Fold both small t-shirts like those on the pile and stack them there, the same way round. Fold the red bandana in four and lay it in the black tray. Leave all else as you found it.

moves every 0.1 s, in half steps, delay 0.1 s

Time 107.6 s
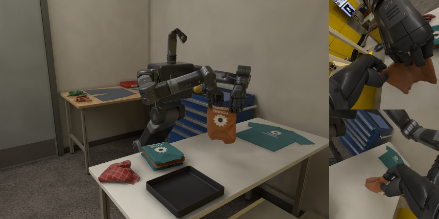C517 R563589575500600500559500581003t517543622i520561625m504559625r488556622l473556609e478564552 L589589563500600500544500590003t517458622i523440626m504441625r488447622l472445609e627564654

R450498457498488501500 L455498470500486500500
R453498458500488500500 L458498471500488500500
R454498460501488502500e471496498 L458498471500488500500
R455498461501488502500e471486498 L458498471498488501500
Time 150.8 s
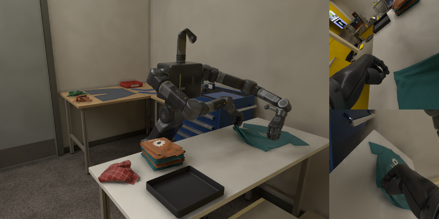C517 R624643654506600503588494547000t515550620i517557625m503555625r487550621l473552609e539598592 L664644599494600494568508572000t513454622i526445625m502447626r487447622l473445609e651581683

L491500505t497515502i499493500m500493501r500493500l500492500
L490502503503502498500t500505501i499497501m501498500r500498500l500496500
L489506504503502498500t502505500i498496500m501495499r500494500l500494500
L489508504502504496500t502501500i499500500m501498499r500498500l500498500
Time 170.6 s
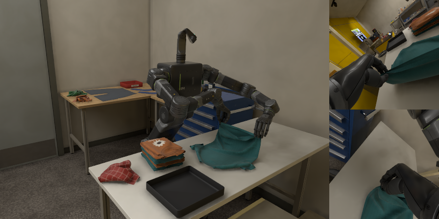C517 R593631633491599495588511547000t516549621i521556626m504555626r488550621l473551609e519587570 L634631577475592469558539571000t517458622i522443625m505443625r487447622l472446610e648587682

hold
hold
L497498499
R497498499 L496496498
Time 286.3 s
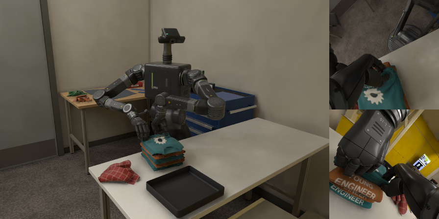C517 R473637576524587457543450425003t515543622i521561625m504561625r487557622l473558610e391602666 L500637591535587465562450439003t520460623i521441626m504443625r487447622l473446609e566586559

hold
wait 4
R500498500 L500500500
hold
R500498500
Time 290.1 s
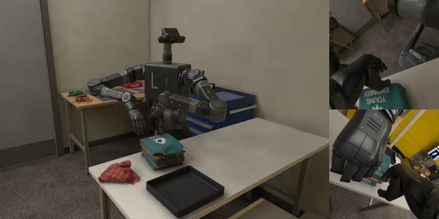C517 R465631590508598485548482414031t515524624i521570625m504570625r488570622l472572610e383579661 L491632606512599488570483431031t515476625i521430626m504430625r487429622l472428609e570589561

R501472502506500503500 L499472503505500504500
R501482502 L500482500
hold
hold
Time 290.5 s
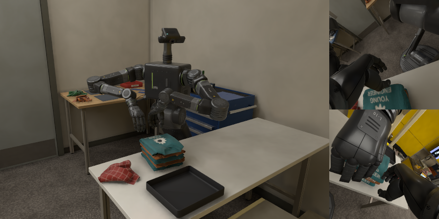C517 R465628590507599487549486414032t515524624i521570625m504570625r488571622l472572610e383576659 L491628606510599490570486431032t515477625i521430626m504430625r487429622l472427609e571587561

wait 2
R496496500503502501500 L500490493501494502500
R492494498503504501500t500499500l500501500 L502480483502488503500t500501500i500499500m500499500
R489492497503508501500 L504472475503484505500
R486492496503508501500e497486499 L505472472503482505500i500499500r500499500l500499500
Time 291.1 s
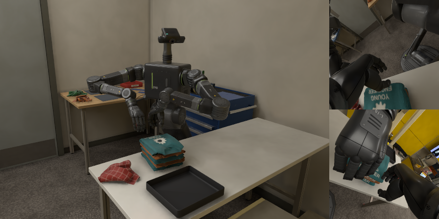C517 R464627590507599489547487413032t515523624i521570625m504570625r488571622l472573610e383575659 L491626603509599491574487434032t515477625i521430626m504429625r487429622l472427609e575585561

R486492496504510502500 L504470467503480505500
R485492495504510502500m500501500 L502468464503478505500i500499500r500499500
R485492495504510502500 L501468462504476507500
R482492492504510502500i500501500r500501500l500501500 L502470460504476507500t500501500m500499500r500499500l500499500
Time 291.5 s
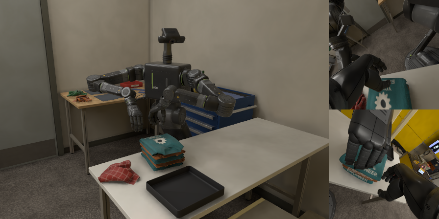C517 R461626589505599491541490409033t515523624i521570625m504571625r488571622l472573610e383573658 L492620596506600495583492445034t515477625i521429626m504429625r487428622l472426609e582581563

R482492492505510501500 L503474457504476507500
R482494492505512501500t500499500 L502478455504474507500i500499500
R479494491504512502500 L502484451504472507500
R479496491504512502500 L501490449503472505500
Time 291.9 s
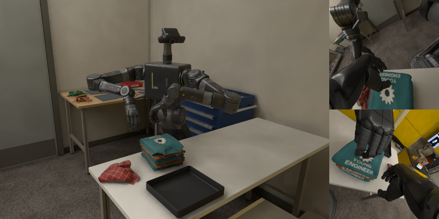C517 R458625587503600494534494406034t515523624i521571625m504571625r488572622l472574610e383571658 L492615588502600499592498460035t514478625i521428626m504428625r487427622l472426609e589577566

R478494490505512501500 L500494444502472503500
R478496490505512501500i500501500m500501500r500501500l500501500 L498496444501472502500t501501500m500499500r500499500l500499500e517484506
R475496489505514501500 L498498441500470500500
R476498491504514502500t501499500 L497498439497468499500
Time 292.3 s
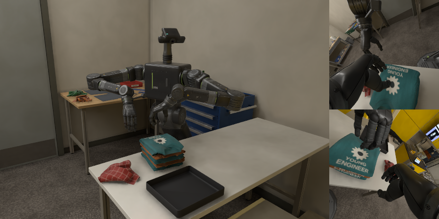C517 R453625585501600497526497404035t514522624i521572625m504572625r488573622l472574610e383570657 L492614576500600501598500479036t515478625i521428626m504427625r487427622l472425609e593575567

R475498489503514501500 L496500437497468499500
R477498488503514501500t500499500 L496500437500468500500t500501500i500499500
R476498486503514501500 L495500436500470500500
R476500486501514502500t500499500i500501500m500501500l500501500 L494502434500468500500
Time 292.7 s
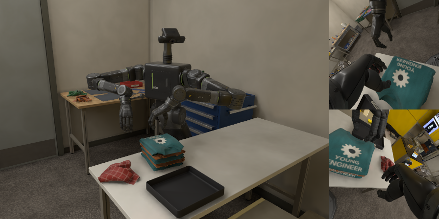C517 R449624582500600500517500401036t515521624i521572625m504572625r488573622l472575610e383570657 L492615563500600501600500501037t515479625i521427626m504427625r487426622l472425609e593574568

R476502486500514500500 L492502433498470501500
R476504486500514500500r500501500 L492504433498470501500m500499500l500499500
R475504484500514500500 L492504433497470499500
R477506483498514501500e501498497 L492506433499470498500
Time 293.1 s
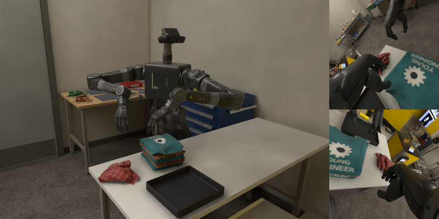C517 R444625579500600501507501400038t515521624i521573625m504573625r488574622l472575610e383570656 L491616549499600500598500522038t515480625i521427626m504426625r487426622l472424609e590576566

R477506481498514501500 L493506435499472498500
R478506482500512500500 L493508435500472500500t500501500r500499500
R478508482500512500500 L491510436498472501500
R481508483500512500500t500499500i500501500m500501500l500501500 L490510439498474501500
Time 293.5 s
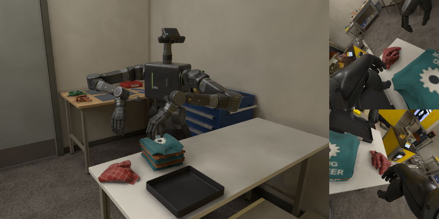C517 R439627575500600500498500400038t515521624i521573625m504573625r488574622l472576610e384571655 L489618535500600501591500541039t515480625i521427626m504426625r487426622l472424609e586577564

R481508483498510501500 L490510443498476501500
R481508483498510501500 L491510445498478501500i500499500l500499500
R482508485500510500500 L491510445497478499500
R485506486500510500500r500501500 L492510449499480498500
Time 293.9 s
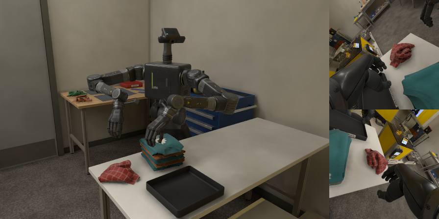C517 R436629571500600500490500400039t515520624i521574625m504574625r488574622l472576610e385572654 L487621523500600500583500555039t515480625i521426626m504426625r487426622l472424609e581580562

R486506487500508500500 L492510454500482500500
R487506489500508500500 L493510460498484501500
R492502493 L496506477498490501500
hold
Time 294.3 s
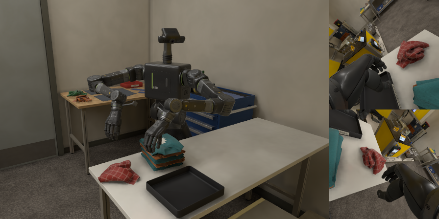C517 R433631568500600501485501401039t515520624i521574625m504574625r487575622l472576610e386573653 L486623514500600500576500565039t515480625i521426626m504426625r487426622l472423609e577581561

hold
hold
L499496503
hold
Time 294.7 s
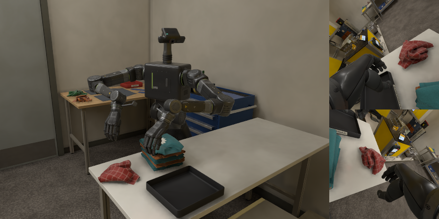C517 R433631567500600501484501401039t515520624i521574625m504574625r487575622l472576610e386573653 L486623513500600500575500566039t515480625i521426626m504426625r487426622l472423609e577581561

R499498503 L497496502
L498496504
hold
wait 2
L482506497500494500500t500499500i500501500m500501500r500501500l500501500e480500493
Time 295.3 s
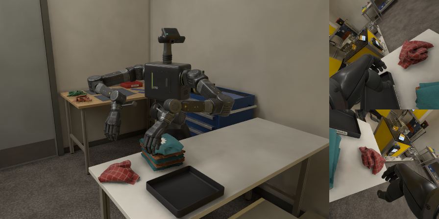C517 R433631567500600501484501401039t515520624i521574625m504574625r487575622l472576610e386573653 L486623513500600500575500566039t515480625i521426626m504426625r487426622l472423609e576581561

L465518490500486500500t500498500i500503500m500503500r500503500l500502500e461506488
L448528486500482500500t500493499i500504499m500502499l500503500
L444536483499478498500t500498500i500503500m500502500
L444542483499476498500t500496500i500503500r500502500l500503500
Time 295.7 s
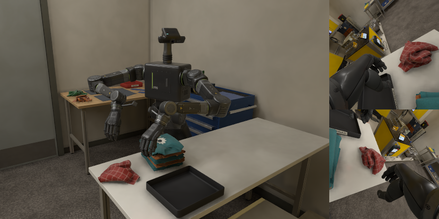C517 R433631567500600501484501401039t515520624i521574625m504574625r487575622l472576610e386573653 L479627511500600501569500572033t515476624i521429625m504428625r487428622l472426609e567584559

L447548484498474501500t501490498i500506499m500503500r500504500l501504500
L454554487498474501500t500498500i500503500m500504500
L457558490498472501500t500495499i500503500m500502500r500503500l500503500
L464562493500476500500t499502501i500500501m500502500
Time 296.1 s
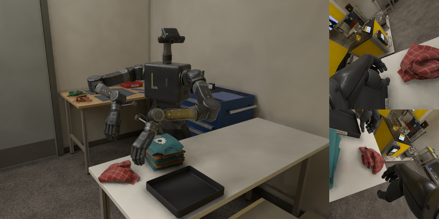C517 R433631568500600501484501401039t515520624i521574625m504574625r487575622l472576610e386573653 L468638507500600500555500583023t516471624i521433625m504432625r487432622l473430609e554590559

L469564495500478500500t500498500i500501500r500502500l500502500
L476566498497482499500t501491498i500505499m500504499
L483564503497486499500t500499500i500502500m500501500
L490556503t499504501i500499500m500501500
